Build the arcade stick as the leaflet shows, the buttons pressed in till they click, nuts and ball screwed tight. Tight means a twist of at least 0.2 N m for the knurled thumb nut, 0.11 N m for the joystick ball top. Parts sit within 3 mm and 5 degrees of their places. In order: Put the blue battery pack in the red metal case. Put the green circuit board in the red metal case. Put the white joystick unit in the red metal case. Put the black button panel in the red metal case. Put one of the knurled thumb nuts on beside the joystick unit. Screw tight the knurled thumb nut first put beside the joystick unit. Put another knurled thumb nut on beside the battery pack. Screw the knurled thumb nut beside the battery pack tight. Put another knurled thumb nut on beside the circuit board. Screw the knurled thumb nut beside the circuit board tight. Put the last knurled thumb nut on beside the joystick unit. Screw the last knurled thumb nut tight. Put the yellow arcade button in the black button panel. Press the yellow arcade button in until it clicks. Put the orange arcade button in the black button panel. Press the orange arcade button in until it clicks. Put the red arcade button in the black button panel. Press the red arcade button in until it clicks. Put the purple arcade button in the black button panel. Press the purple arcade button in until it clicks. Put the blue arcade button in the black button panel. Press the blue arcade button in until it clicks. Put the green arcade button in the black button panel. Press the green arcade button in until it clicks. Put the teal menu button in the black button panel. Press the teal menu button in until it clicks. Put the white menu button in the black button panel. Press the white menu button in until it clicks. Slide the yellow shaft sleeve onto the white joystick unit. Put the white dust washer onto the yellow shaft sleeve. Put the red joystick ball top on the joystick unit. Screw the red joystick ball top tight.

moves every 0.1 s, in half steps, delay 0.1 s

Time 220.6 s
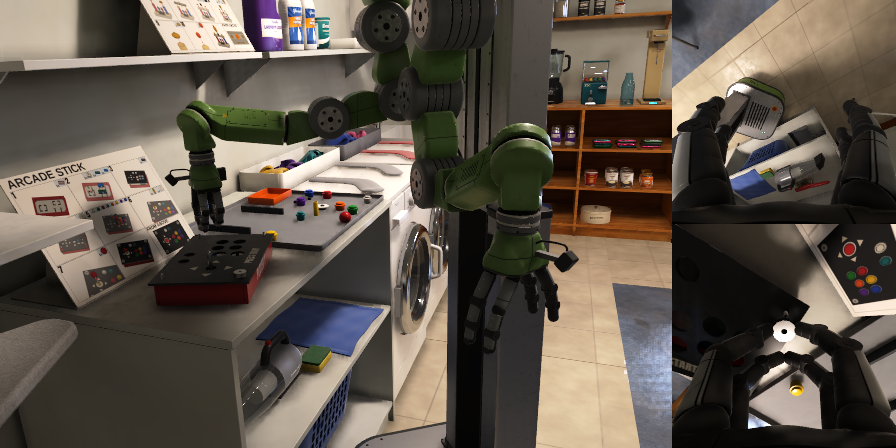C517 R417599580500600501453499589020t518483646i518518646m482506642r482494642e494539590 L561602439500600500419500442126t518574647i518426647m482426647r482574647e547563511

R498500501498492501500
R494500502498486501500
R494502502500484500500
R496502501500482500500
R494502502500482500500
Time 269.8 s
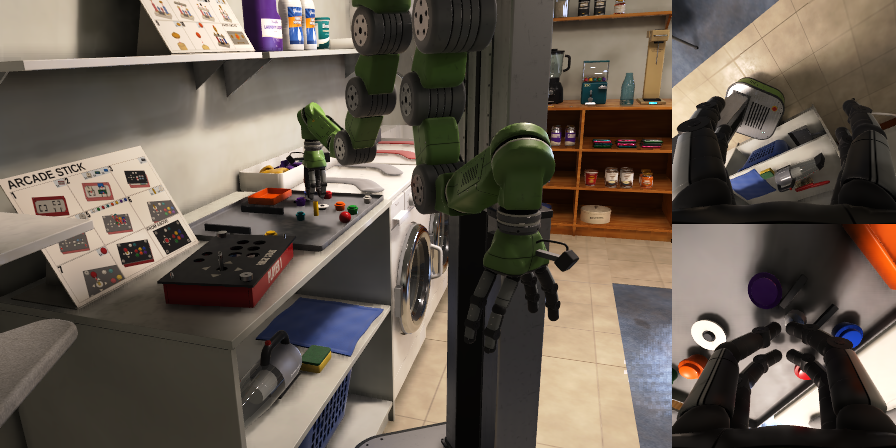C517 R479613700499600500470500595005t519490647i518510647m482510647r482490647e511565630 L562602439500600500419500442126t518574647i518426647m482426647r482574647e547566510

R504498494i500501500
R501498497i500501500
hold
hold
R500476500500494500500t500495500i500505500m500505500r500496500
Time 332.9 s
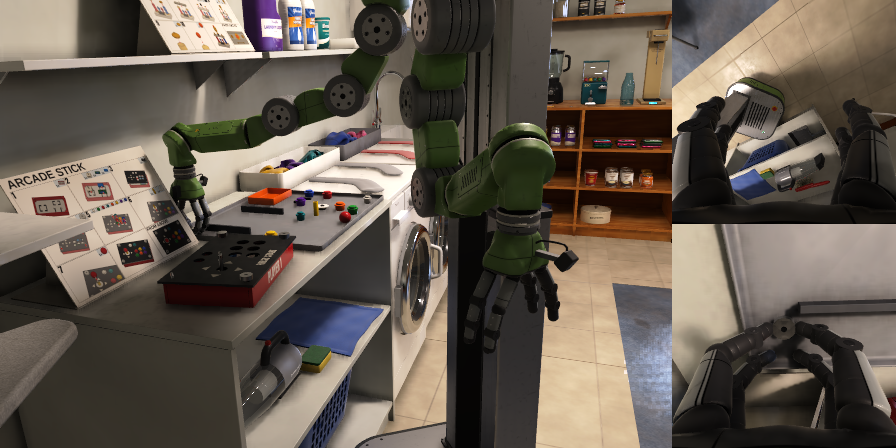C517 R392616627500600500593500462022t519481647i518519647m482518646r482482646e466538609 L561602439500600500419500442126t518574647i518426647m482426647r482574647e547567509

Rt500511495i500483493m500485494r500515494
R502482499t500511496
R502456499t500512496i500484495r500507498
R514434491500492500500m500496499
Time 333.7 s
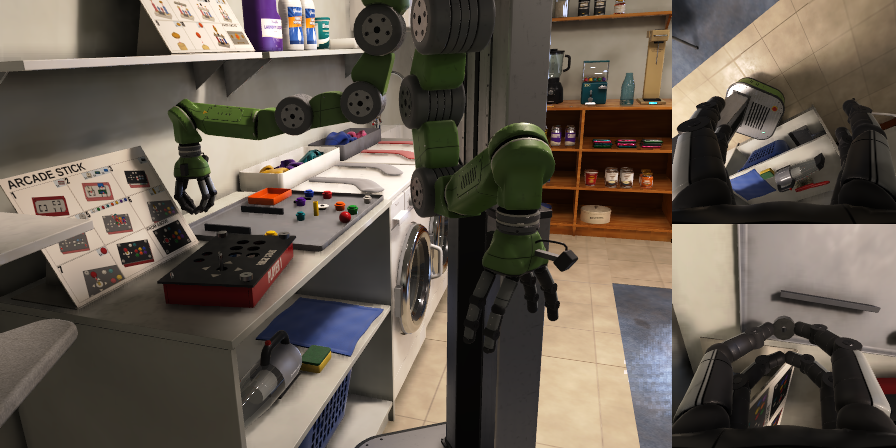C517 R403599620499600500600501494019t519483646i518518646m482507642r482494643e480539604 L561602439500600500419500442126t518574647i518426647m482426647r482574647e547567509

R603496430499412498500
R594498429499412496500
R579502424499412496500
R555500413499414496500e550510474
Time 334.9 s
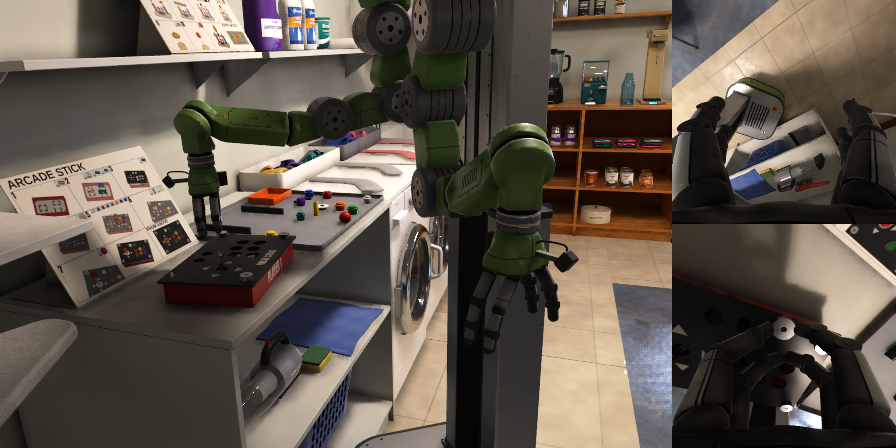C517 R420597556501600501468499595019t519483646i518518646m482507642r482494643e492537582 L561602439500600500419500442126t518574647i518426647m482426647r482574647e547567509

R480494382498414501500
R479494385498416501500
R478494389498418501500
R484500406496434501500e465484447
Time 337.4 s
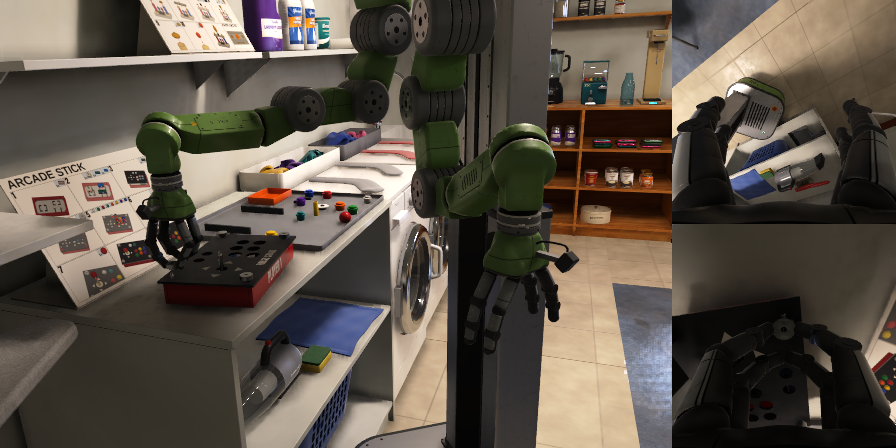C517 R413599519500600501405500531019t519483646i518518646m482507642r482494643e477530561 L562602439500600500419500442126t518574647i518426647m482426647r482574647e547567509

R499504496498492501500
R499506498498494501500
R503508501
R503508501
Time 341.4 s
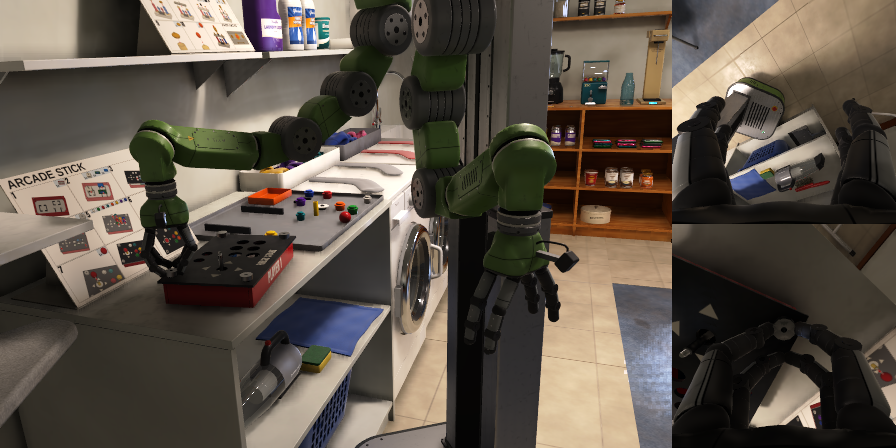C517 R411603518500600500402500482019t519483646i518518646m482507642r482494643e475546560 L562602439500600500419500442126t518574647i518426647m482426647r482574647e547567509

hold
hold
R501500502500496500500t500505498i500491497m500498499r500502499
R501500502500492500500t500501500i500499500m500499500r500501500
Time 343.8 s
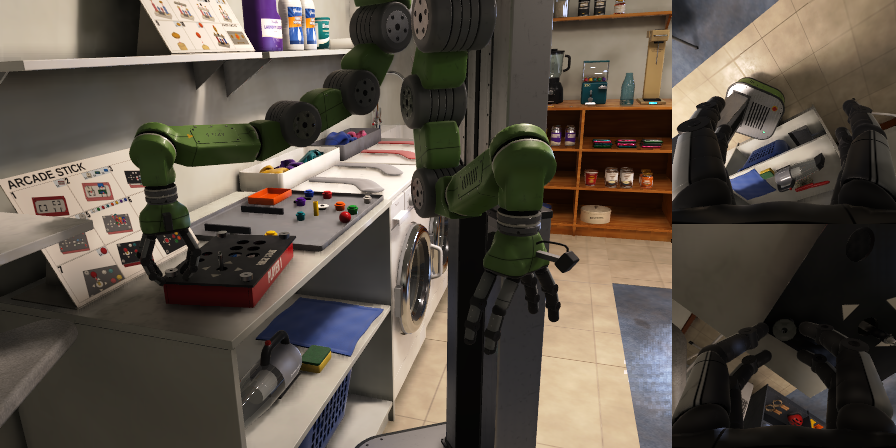C517 R414603510499600500580500560033t519476647i518525647m482523646r482476646e476537556 L562602439500600500419500442126t518574647i518426647m482426647r482574647e547567509

R514498516500390500500
R510500518500390500500
R507498519501390497500
R503498520502390499500
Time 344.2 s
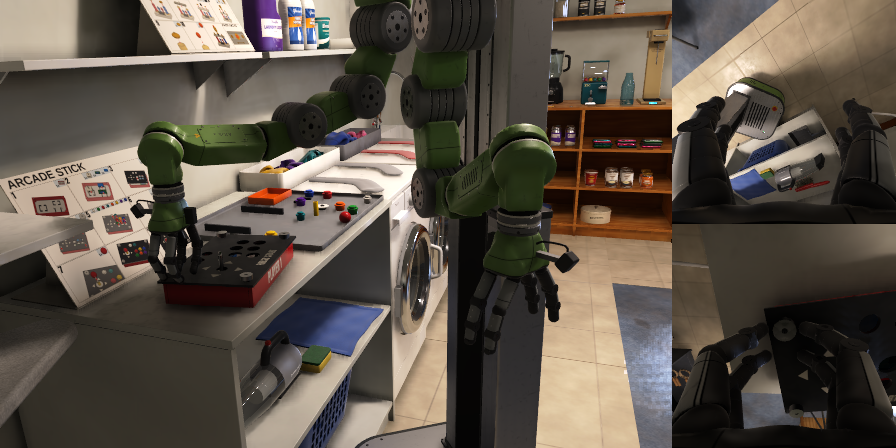C517 R416603513500600500500500600033t519476647i518525647m482523646r482476646e478538559 L562602439500600500419500442126t518574647i518426647m482426647r482574647e547567509

R500498519500390500500
R498500518499394498500
R494498515500412500500
R495498510500436500500
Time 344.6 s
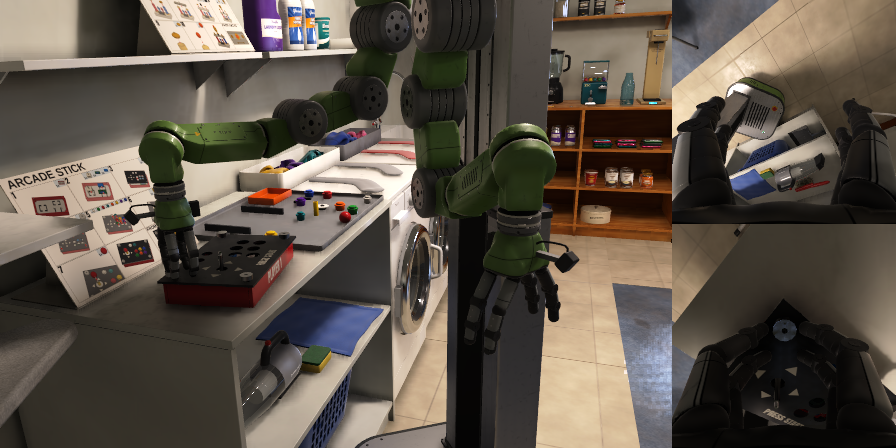C517 R415603516500600500439500579033t519476647i518525647m482523646r482476646e478536560 L562602439500600500419500442126t518574647i518426647m482426647r482574647e547567509

R498500507500464500500
hold
hold
hold
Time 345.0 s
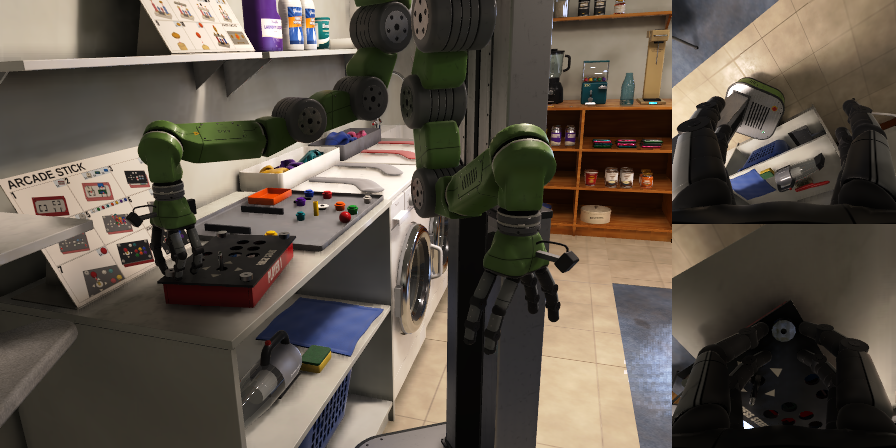C517 R415603517500600500427500568033t519476647i518525647m482523646r482476646e478536561 L562602439500600500419500442126t518574647i518426647m482426647r482574647e547567509

R503496503500502500500t500506500i500494500m500495500r500505500
R501494504500506500500t500511500i500488500m500489500r500511500
R503494501500516500500t500502499i500496499m500497499r500503499
R504496499500532500500t500507497i500489495m500490496r500510496
R506498494500566500500t500515493i500479490m500482491r500518491
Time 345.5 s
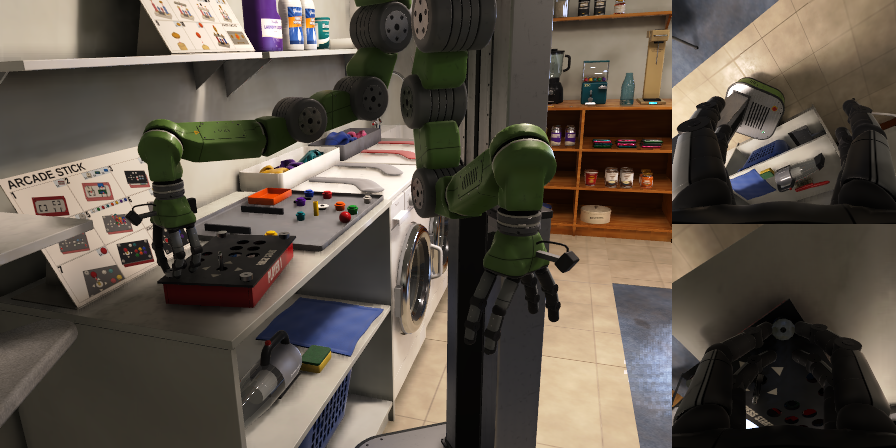C517 R415602517500600500433500575024t519480647i518519647m482517646r482483646e478536561 L562602439500600500419500442126t518574647i518426647m482426647r482574647e547567509

R509498489500598500500t500520492i500473487m500476489r500524489
R506496485501612502500t500519492m500483492r500517492
R503496484499616503500t500520492i500473488m500486494r500514494
R499496484499616503500
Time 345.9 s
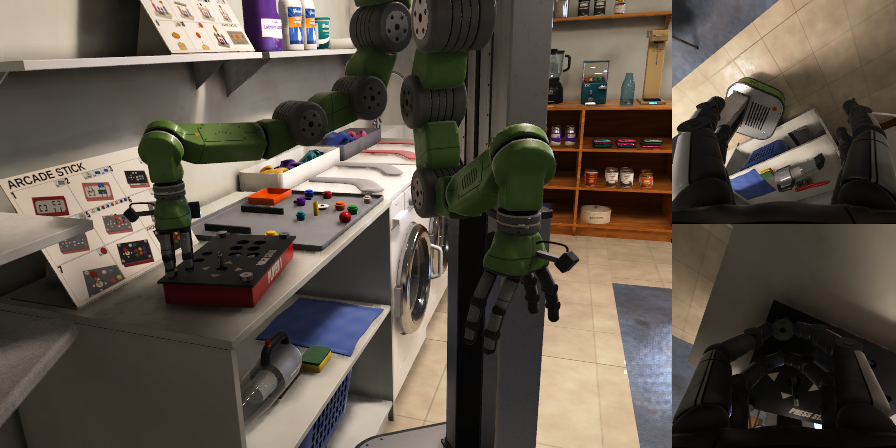C517 R416603514500600501499499600019t518482646i518517646m482505641r482494641e478538559 L562602439500600500419500442126t518574647i518426647m482426647r482574647e547567509

R495496485498614501500m500486493
R492496488500614500500r500514493e485484488 Le500502500
R489496491500616500500
R485498494501614502500
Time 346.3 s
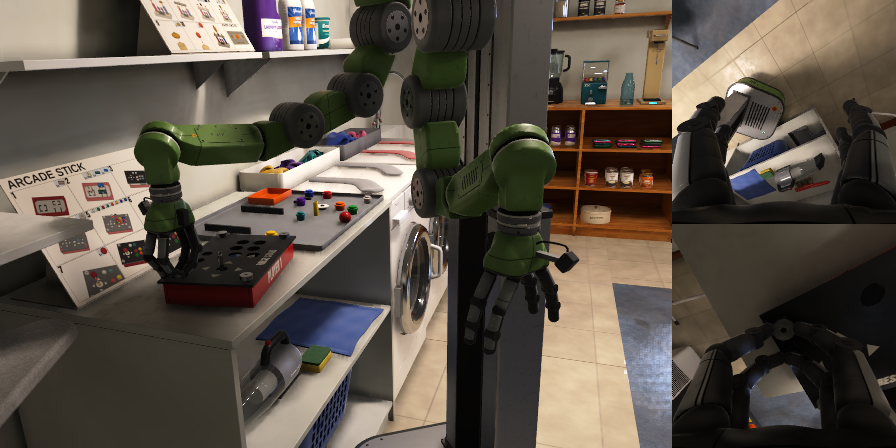C517 R414603510500600501575499566019t518483646i518517646m482505642r482494642e476536556 L561602439500600500419500442126t518574647i518426647m482426647r482574647e547567509

R484498497501614502500
R484496501499616503500
R483496506499616503500
R484498510500614500500
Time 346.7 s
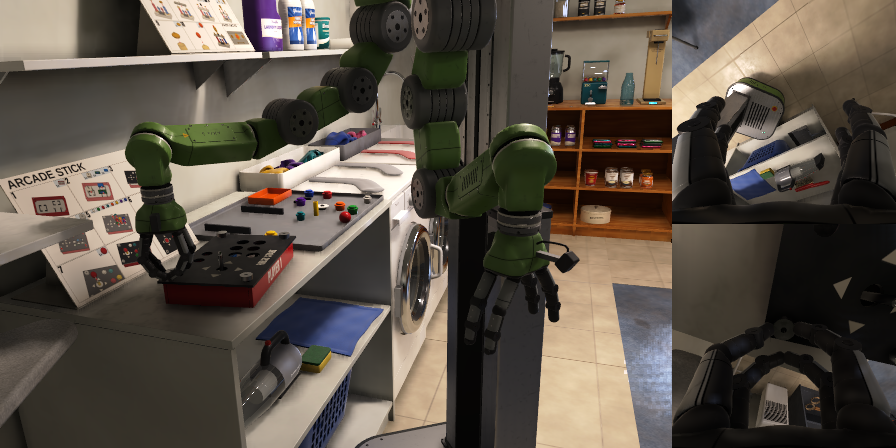C517 R411603509500600500599500485019t518483646i518518646m482505642r482494642e473536555 L562602439500600500419500442126t518574647i518426647m482426647r482574647e547567509

R487498511500614500500
R488498515500614500500
R491496518498616501500
R496496518501614502500
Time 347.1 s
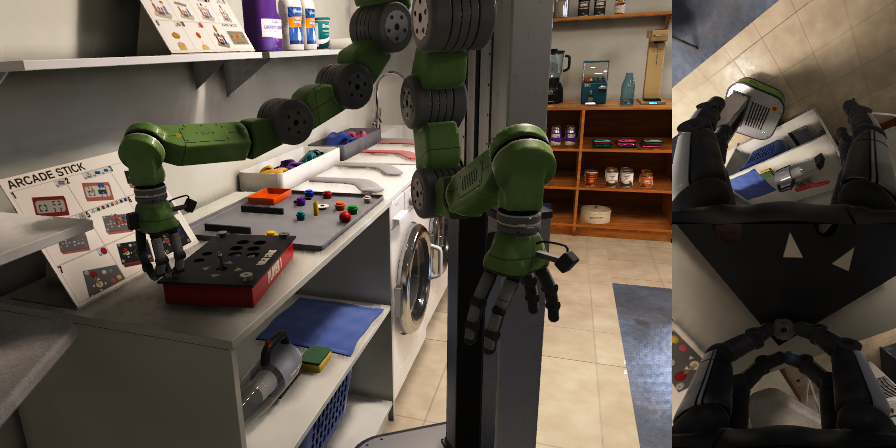C517 R407603511500600500553500415019t518483646i518518646m482505642r482494642e471536556 L561602439500600500419500442126t518574647i518426647m482426647r482574647e547567509

R498498520501614502500
R503498520500614500500
R507498521500614500500
R508498518500614500500
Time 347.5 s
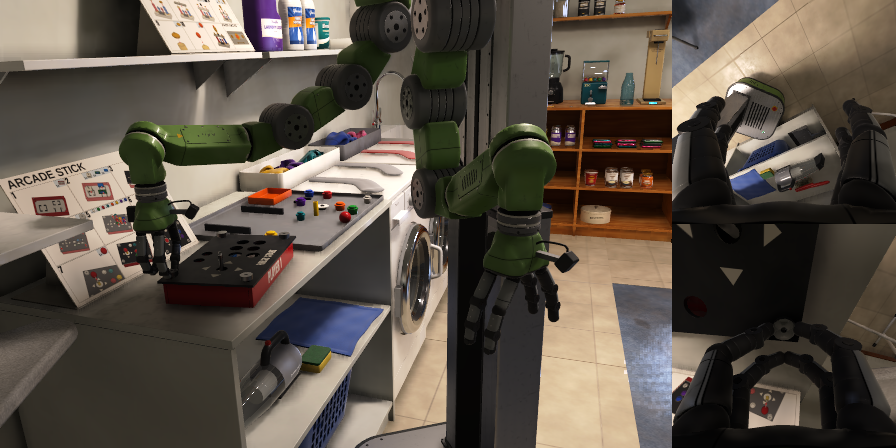C517 R407603515500600500460500408019t518483646i518518646m482505642r482494642e472540558 L562602439500600500419500442126t518574647i518426647m482426647r482574647e547567509

R512498517500614500500
R515498514500614500500
R517498511500610500500
R515498507500592500500
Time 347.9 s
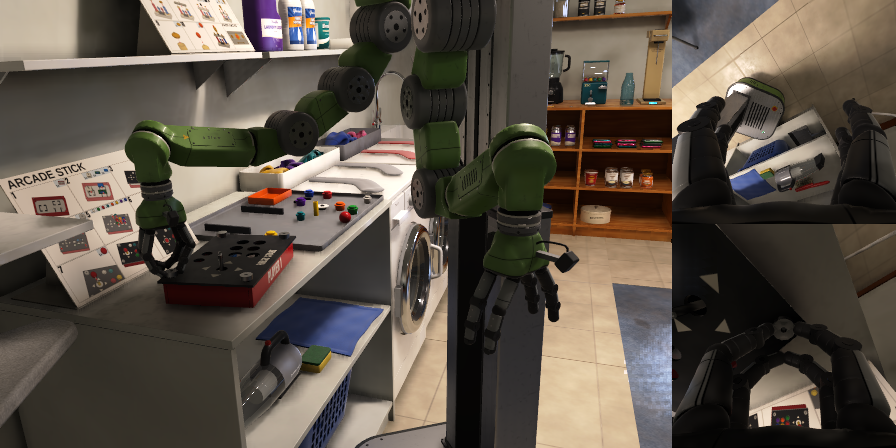C517 R410603518500600501409500460019t519483646i518518646m482505642r482494642e475544560 L562602439500600500419500442126t518574647i518426647m482426647r482574647e547567509

R512498504500566500500
R507498502500536500500
Rt500513495i500480492m500493497r500507497
Rt500508497i500487495m500500501r500500501
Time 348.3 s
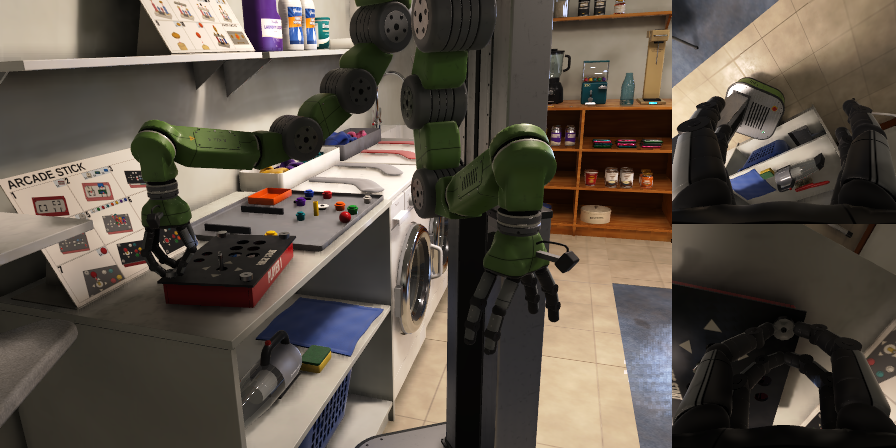C517 R411603518500600501400500500019t519483646i518518646m482505642r482494642e476546560 L562602439500600500419500442126t518574647i518426647m482426647r482574647e547567509

hold
Rt500507498i500490497m500499500r500501500
R501498504498498501500t500503499i500497499m500499499r500501499
R501498504498492501500t500500499i500501500
R499498503500480500500t500499500i500501500m500500499r500499499
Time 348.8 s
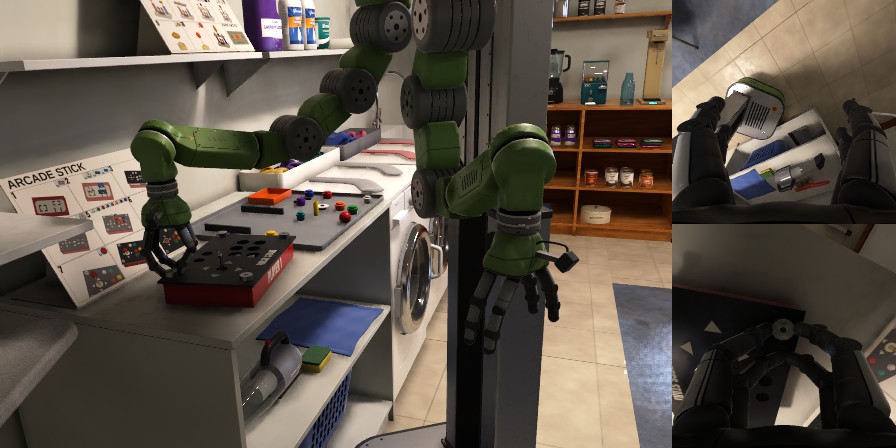C517 R411603518500600500400500499022t519481647i518519647m482507643r482493643e476546561 L561602439500600500419500442126t518574647i518426647m482426647r482574647e547567509

R496498501500464500500t500499500i500501500m500502500
R491498499500432500500t500498500i500502500r500498500
R486498496500402500500t500495500i500505500m500508501r500492501
R487498494500390500500t500496500m500512502r500488503
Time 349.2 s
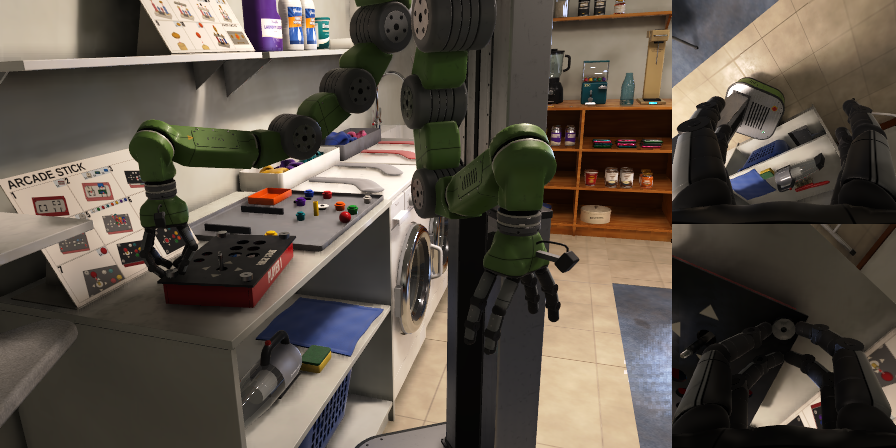C517 R410603518500600500408500460026t519479646i518521647m482509643r482491643e474543560 L562602439500600500419500442126t518574647i518426647m482426647r482574647e547567509

R490498489500386500500t500498500i500502500m500512503r500488503
R492498488500386500500m500509503
R495498487500386500500r500495502
R499498485500386500500m500503501r500497501
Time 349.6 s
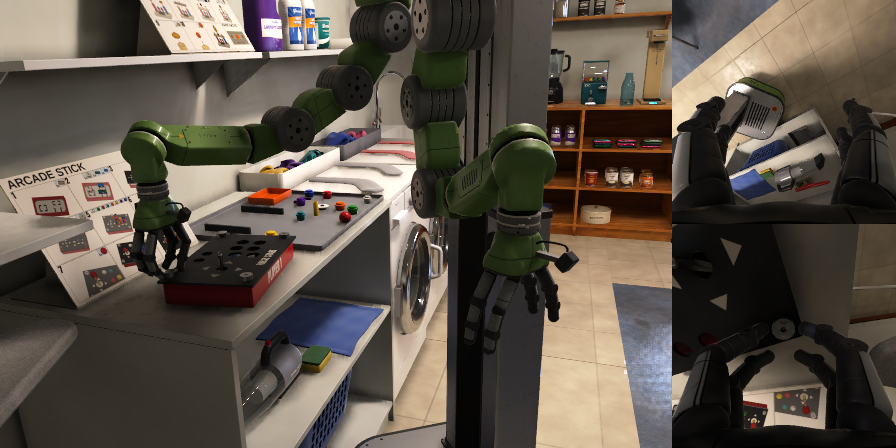C517 R407603515500600500470500405032t519476647i518524647m482522646r482479646e471539557 L561602439500600500419500442126t518574647i518426647m482426647r482574647e547567509

R503498484500386500500
R507498485500386500500
R510498486500386500500
R513498489500386500500
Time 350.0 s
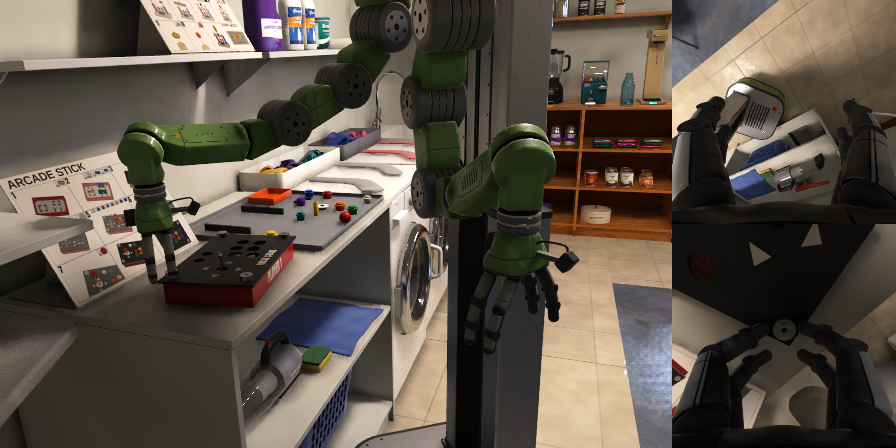C517 R407603511500600501552501415032t519476646i518524647m482523647r482476647e471536555 L562602439500600500419500442126t518574647i518426647m482426647r482574647e547567509

R516500492500386500500
R520500495500386500500
R518498498500386500500
R520498502499386498500
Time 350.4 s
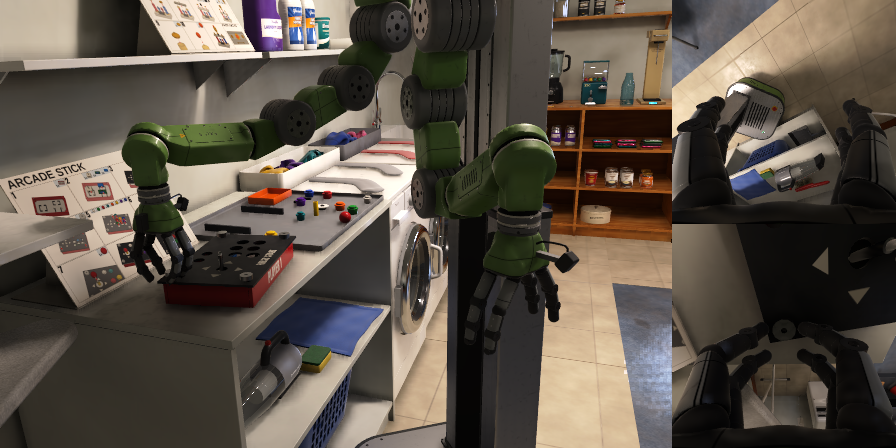C517 R411603509499600501599501484032t519476646i518524647m482524647r482476647e474537555 L562602439500600500419500442126t518574647i518426647m482426647r482574647e547567509

R519498506499386498500
R518498509500386500500
R515498514500386500500
R514500516500386500500
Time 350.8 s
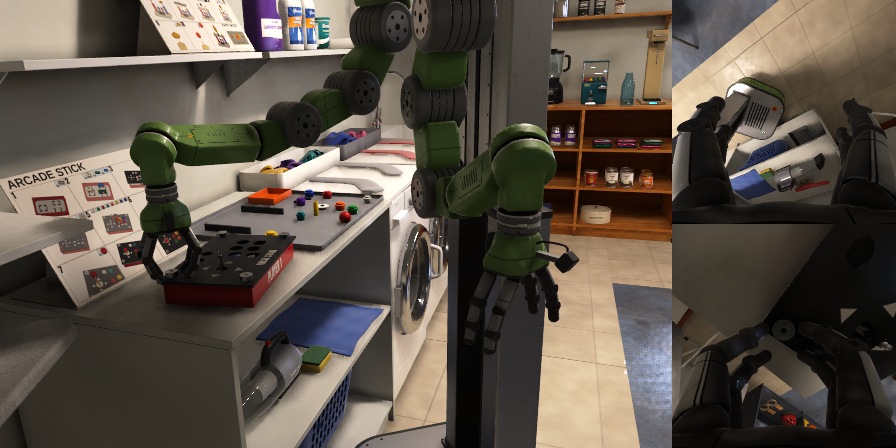C517 R414603510500600500577500564032t519476646i518524647m482524647r482476647e477538557 L562602439500600500419500442126t518574647i518426647m482426647r482574647e547567509

R511500519500386500500
R507498519500386500500
R503498520500386500500
R498500520502386499500
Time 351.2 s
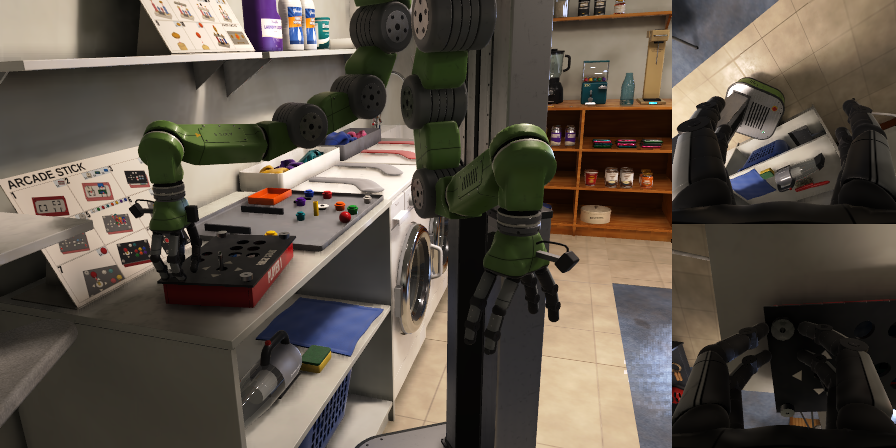C517 R416602514499600500501500600032t519476646i518524647m482524647r482476647e479538560 L562602439500600500419500442126t518574647i518426647m482426647r482574647e547567509

R496498518502390499500
R494498515499410498500
R495498510499432498500
R498498505500464500500
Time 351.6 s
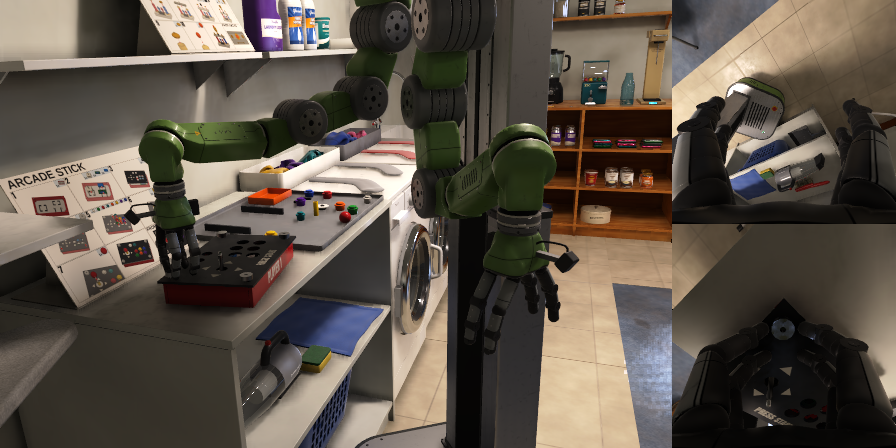C517 R415603517500600500434500575032t519476646i518524647m482524647r482476647e478536561 L562602439500600500419500442126t518574647i518426647m482426647r482574647e547567509

hold
R501498504500498500500
hold
hold
